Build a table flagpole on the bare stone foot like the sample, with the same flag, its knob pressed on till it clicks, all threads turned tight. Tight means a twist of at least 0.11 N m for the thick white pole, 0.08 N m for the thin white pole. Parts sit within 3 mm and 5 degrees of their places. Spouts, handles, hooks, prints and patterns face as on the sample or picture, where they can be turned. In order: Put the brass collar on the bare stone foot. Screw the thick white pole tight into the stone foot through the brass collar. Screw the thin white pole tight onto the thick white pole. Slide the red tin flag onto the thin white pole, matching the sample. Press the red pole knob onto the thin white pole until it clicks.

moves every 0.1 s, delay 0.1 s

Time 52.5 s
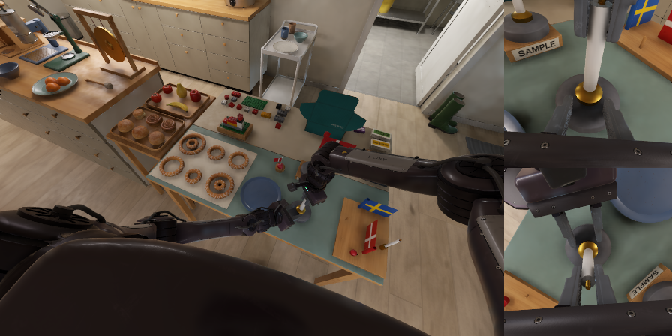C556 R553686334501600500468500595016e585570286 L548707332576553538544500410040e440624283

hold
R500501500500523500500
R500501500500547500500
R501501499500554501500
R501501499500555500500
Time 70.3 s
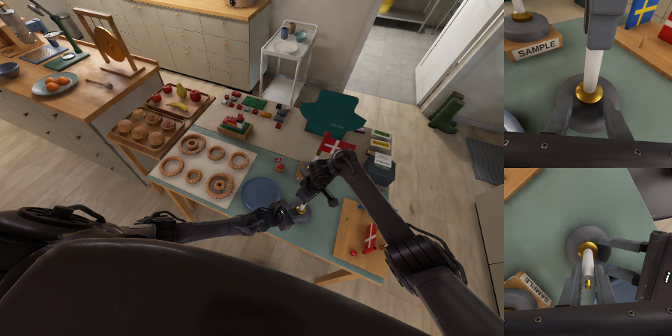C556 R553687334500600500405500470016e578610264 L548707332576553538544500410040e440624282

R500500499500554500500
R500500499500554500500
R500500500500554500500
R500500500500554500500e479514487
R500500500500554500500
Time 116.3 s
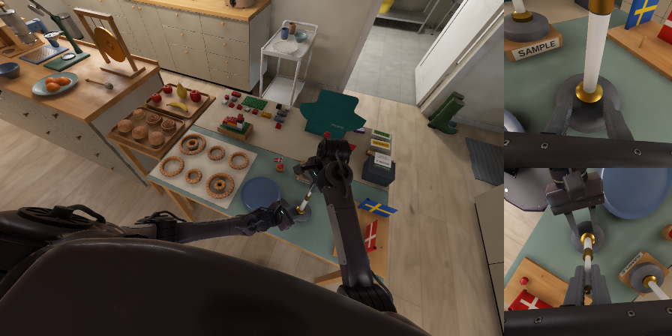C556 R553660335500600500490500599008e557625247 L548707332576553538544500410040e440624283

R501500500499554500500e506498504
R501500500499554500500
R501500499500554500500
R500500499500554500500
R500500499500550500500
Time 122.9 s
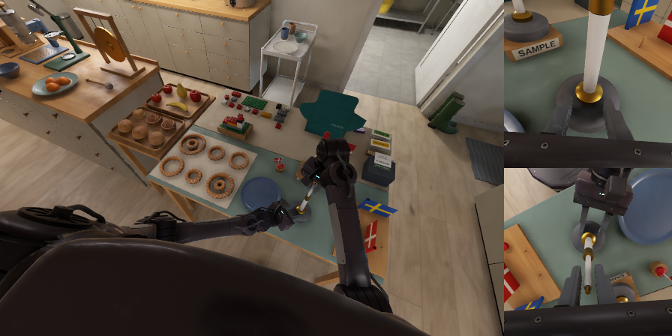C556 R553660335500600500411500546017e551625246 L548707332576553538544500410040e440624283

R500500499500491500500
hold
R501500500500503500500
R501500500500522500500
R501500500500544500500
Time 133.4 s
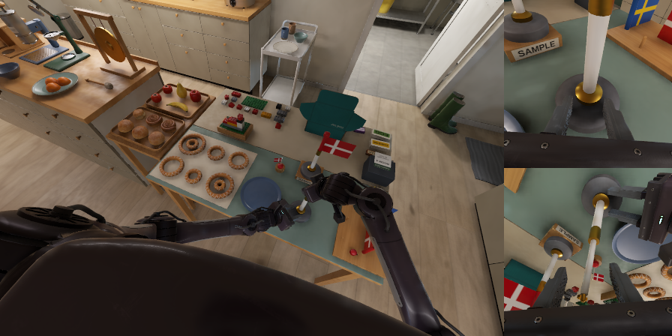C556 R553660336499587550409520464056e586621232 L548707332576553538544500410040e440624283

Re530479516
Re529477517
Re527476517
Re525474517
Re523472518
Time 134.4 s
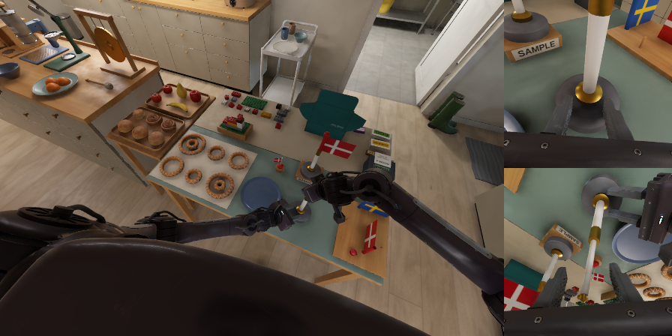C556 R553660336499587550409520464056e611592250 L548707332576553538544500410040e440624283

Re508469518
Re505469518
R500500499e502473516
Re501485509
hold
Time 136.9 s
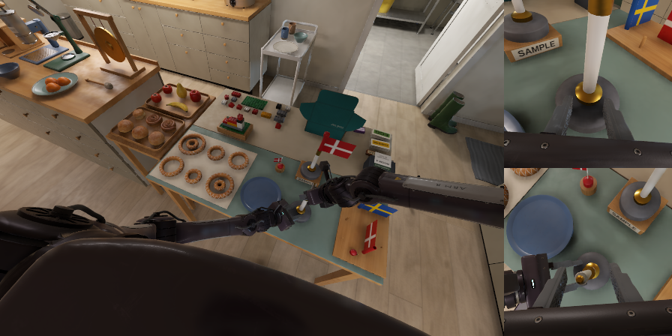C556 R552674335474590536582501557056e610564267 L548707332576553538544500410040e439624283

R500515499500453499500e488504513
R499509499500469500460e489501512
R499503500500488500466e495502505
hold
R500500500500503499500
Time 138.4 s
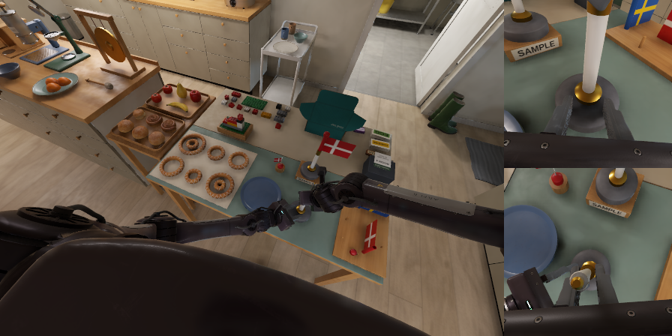C556 R553678335509590543598500480018e604579269 L548707332576553538544500410040e440624283

R501501500500539500500
R501501499500539500500
R500501499500539501500
R499501497500538501500
R499501498500525500500
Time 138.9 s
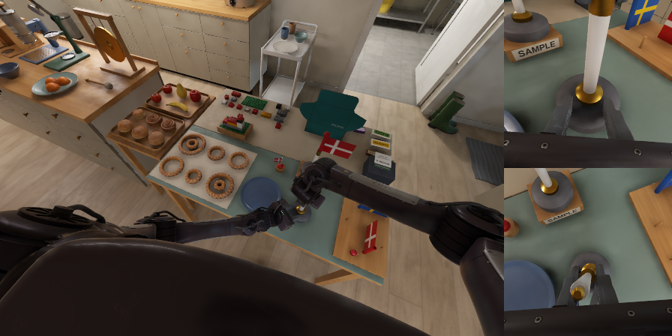C556 R554678335534590529565500424019e587592275 L548707332576553538544500410040e439624283

R499501499
hold
hold
R500501499499500501516
hold
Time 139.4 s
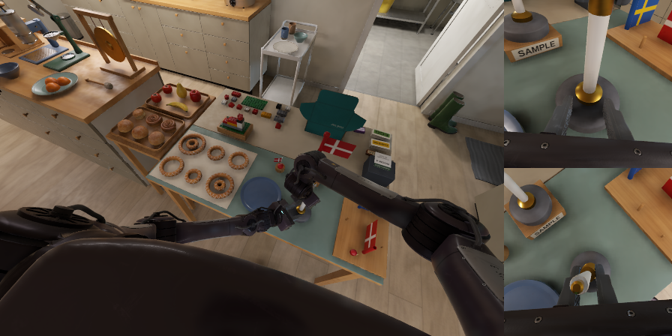C556 R553678335538590524553500415018e584593276 L548707332576553538544500410040e440624283

hold
hold
hold
hold
R500499500
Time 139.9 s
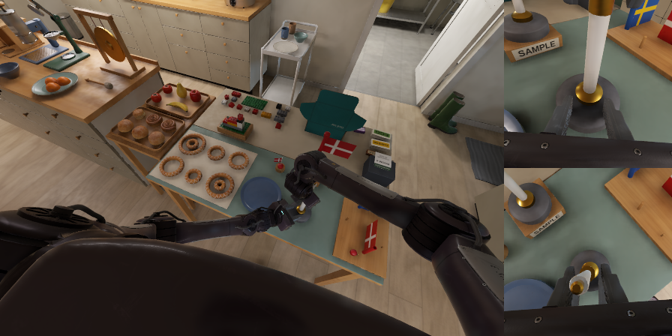C556 R553678335537590523553500415034e584593276 L548707332576553538544500410040e440624283

hold
hold
hold
R501500501500478500500
R500500501500455500500e545476485
R501500499500447500500
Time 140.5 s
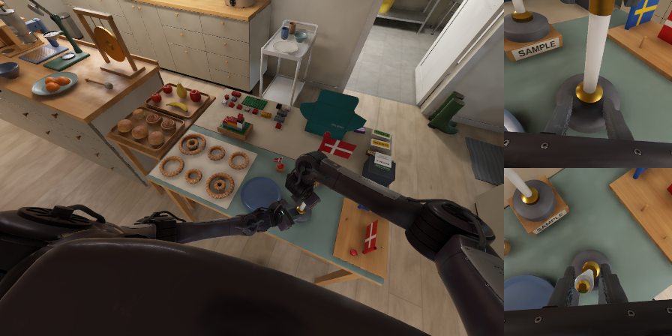C556 R554678335528590534578499437034e594589273 L548707332576553538544500410040e440624282

R501500499500446501500
R500500499500445501500
R498500500500445501500
R498500500500446501500
R499499500501450501466
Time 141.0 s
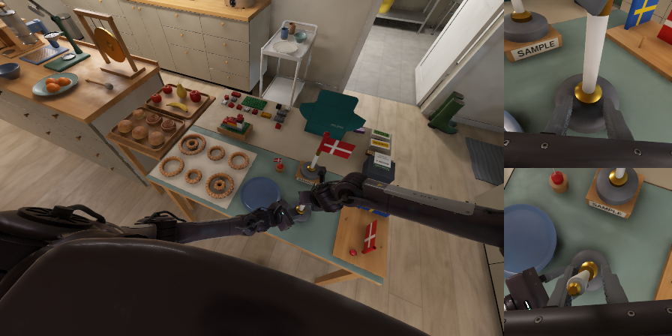C556 R553679335486590541594500533034e610573266 L548707332576553538544500410040e440624283

R499499500501468501500
R500500500500489500500
R499500499
hold
hold
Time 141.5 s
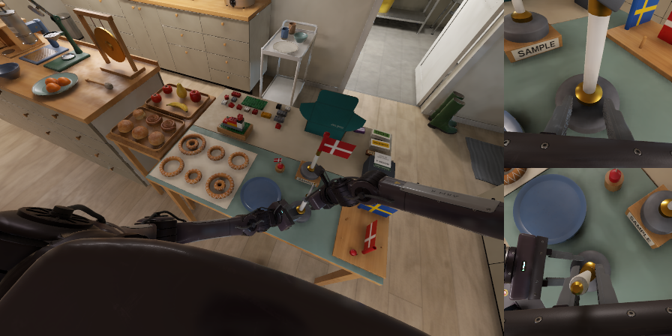C556 R552678335474590536581500559018e611570265 L548707332576553538544500410040e440624283

R501500500500503500500
R501500500500516500500e499502501
R501500500500531500500
R501500501500538500500
R501500501499539500500
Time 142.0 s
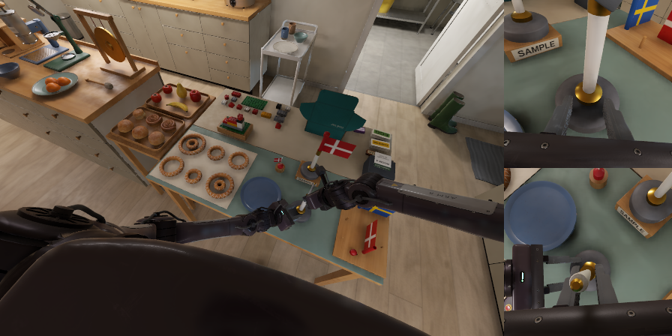C556 R553678335486590542595500531019e610573266 L548707332576553538544500410040e439624283

R501500502500539500500
R501500503500539500500
R501500503500539500500
R502500502501538500500
R501500500501538500500
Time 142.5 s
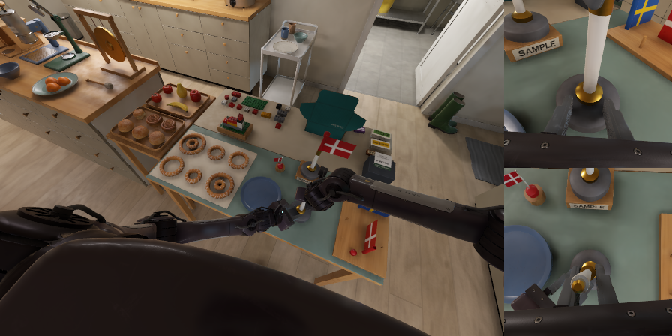C556 R553678335518590540591500459019e599585271 L548707332576553538544500410040e440624283

R501500499500536501500e467520513
R500500499500523500500
hold
hold
hold
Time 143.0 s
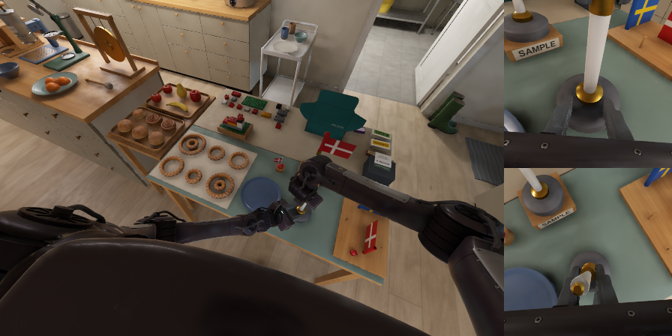C556 R554678335533590530567500426018e590591274 L548707332576553538544500410040e440624283

R500500499500500501516
hold
hold
hold
hold
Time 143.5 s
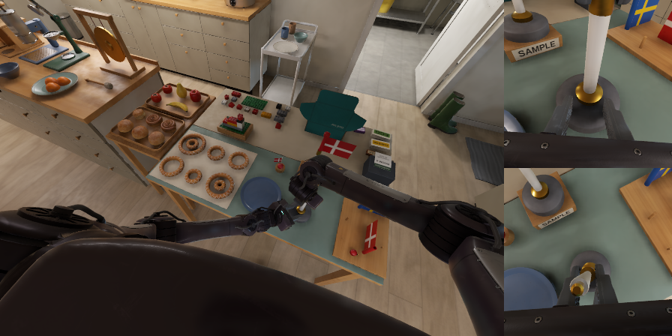C556 R553678335532590530567500426031e590591274 L548707332576553538544500410040e440624283

hold
hold
hold
R500495500
R500489500
R501479500
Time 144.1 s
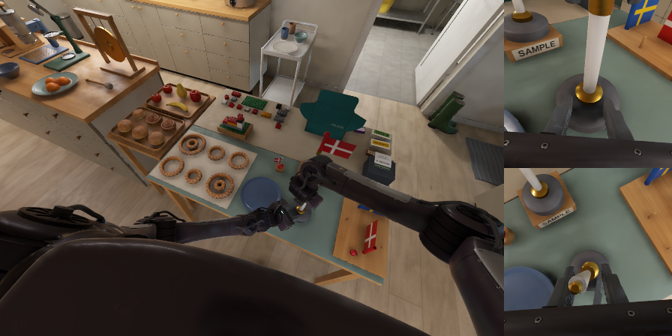C556 R553677335532590530567501426034e590590274 L548707332576553538544500410040e440624283

R501469500e502484508
R499459501e502465517
R498452501500500500497e502444523
R500449499498500500500e501434521
R503452497497499500500e503437512
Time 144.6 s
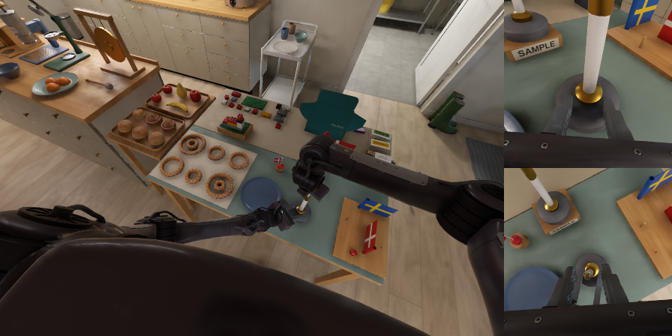C556 R553656335532590530567501426034e592568282 L548707332576553538544500410040e440624283

R507461494496497501500e507449502
R513475490495496503500e513461493
R520492484494496504500e519472486
R527507480493495504500e522481482
R532519476493494504500e527495477
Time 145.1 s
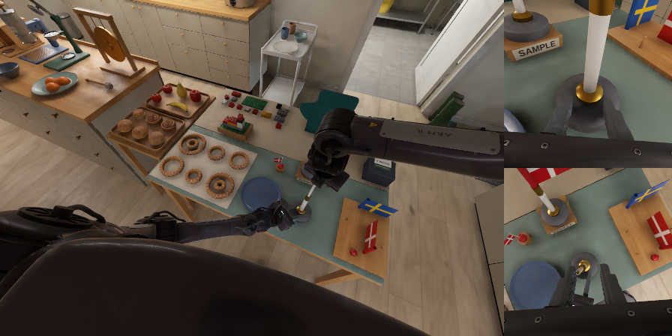C556 R562643328525594523573497431031e601548278 L548707332576553538544500410040e440624283

R534526474493494504500e530504472
R535529473494494504500e531514468
R535528473494494504500e529516466
R536528473494494504500
R535528473494494505500
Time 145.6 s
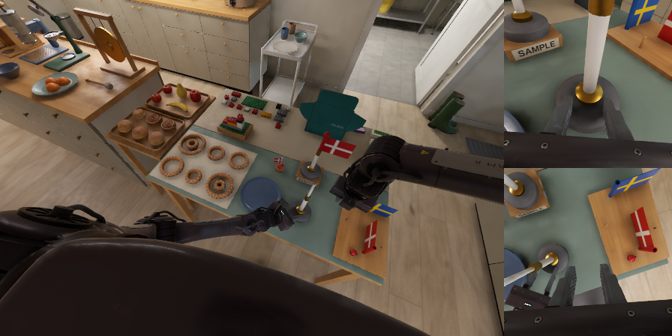C556 R579657315517597515580495440031e616553260 L548707332576553538544500410040e439624283

R535528473495494505500
R535527474495494504500
R534528474495493504500
R534528475495493505500e509513474
R531527476495495505500e507514477
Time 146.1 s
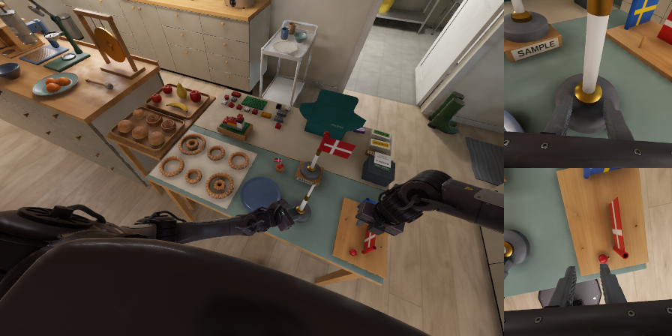C556 R600674299505600505588498452031e624559244 L548707332576553538544500410040e439624283

R527525479496495504500e504515482
R521522484497496503500
R514518489498498502500
R506511495
R501506499500499500500
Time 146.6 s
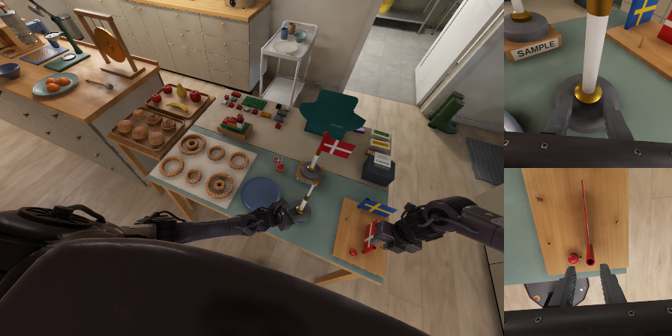C556 R611685291500600500590500457031e625565239 L548707332576553538544500410040e439624283

R499503500
hold
hold
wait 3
R498499501
hold
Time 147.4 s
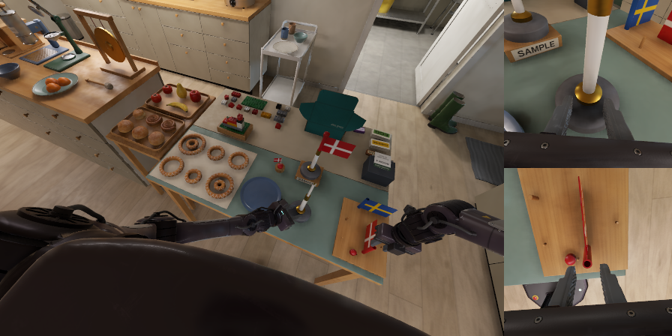C556 R611686291500600500590500457031e625565239 L548707332576553538544500410040e439624283

hold
hold
R499503500
R500508500
R500514500
R499519501
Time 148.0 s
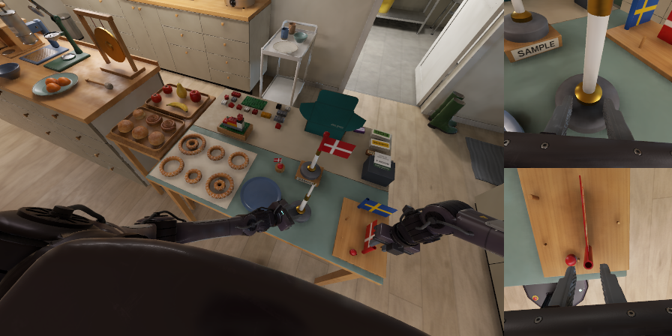C556 R611688291500600500590500457031e624567241 L548707332576553538544500410040e439624283

R499521501
R499519500
R499513500
R499508500
R499504500
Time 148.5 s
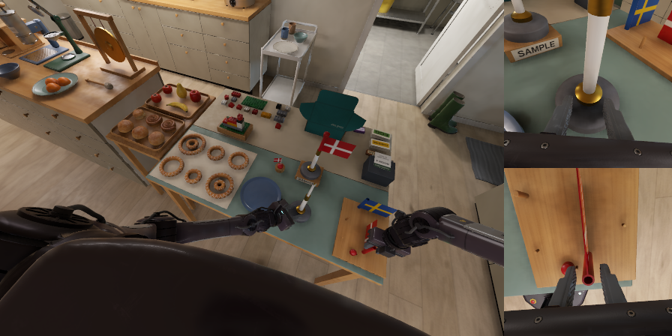C556 R611698292500600500590500457031e622572244 L548707332576553538544500410040e439624283

hold
R500499500
R500499500499500499469
hold
R499500500500500500500
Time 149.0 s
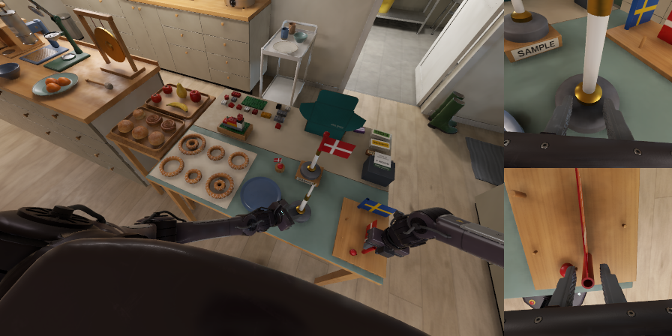C556 R611699291500600500591499458031e621572245 L548707332576553538544500410040e439624283

hold
hold
hold
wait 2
R499496501
R499492501
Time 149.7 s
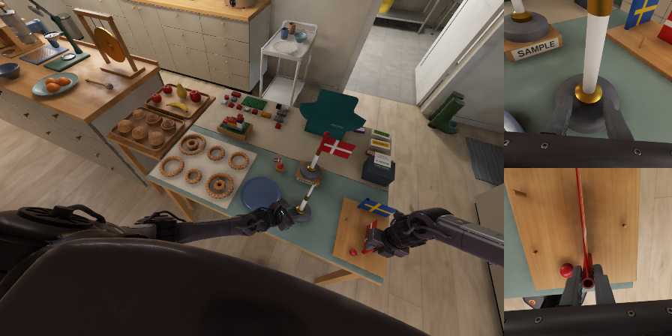C556 R611698291500600500591500457014e622572244 L548707332576553538544500410040e439624283

R499485501
R498479501500501500500
R494473504500504500500
R488469508500508500500
R481466514500513500500
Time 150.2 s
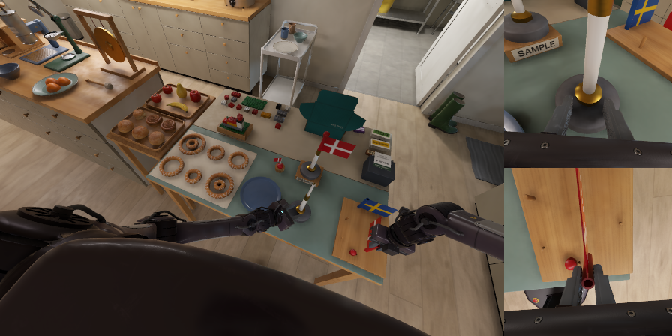C556 R608686293500600500587500452014e624566241 L548707332576553538544500410040e439624283

R475466519500517500500e499489509
R471466522499521500500
R468466524499523500500
R467466525500524500500
R467467524500524500500
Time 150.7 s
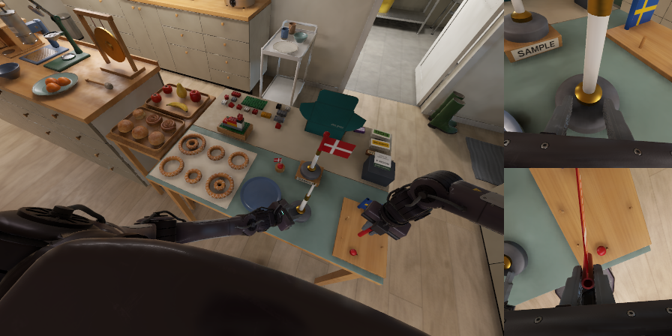C556 R594668304500600500565500424014e622562248 L548707332576553538544500410040e439624283

R467467523500524500500
R467466524500524500500
R467466524499523500500e484485530
R467466525500524500500e480473532
R467467525500524500500e478468531
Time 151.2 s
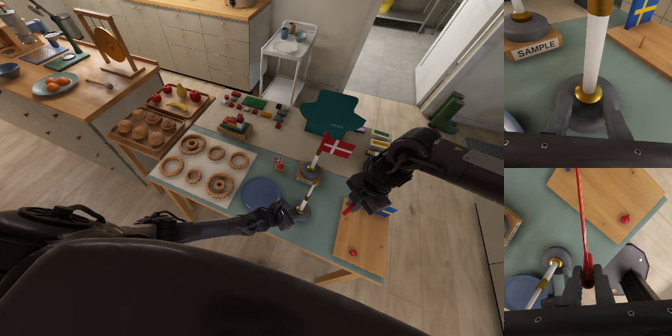C556 R576650317500600500525500403014e614555263 L548707332576553538544500410040e439624283

R467466524500524500500e473466530
R467466524500524500500e471465527
R469469523500523500500e468466524
R473478520500522500500e471477520 L494515496
R478488517500520500500e478493516
